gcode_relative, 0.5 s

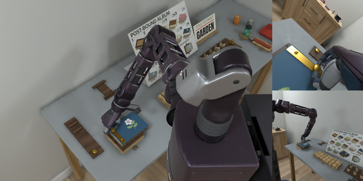R 309 -331 858, 0 0 -100, 75 66 0, 7, tips 14 25 90, 15 51 91, 5 37 53, -8 35 48, -18 35 43. Base. Camera 214 313 1895, -1 -64 -77, -100 2 0

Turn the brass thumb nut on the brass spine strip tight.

G91 G1 X-0.9 Y-1.5 Z-0.1 A-0.2 B0.4 C-16.7 S0.0
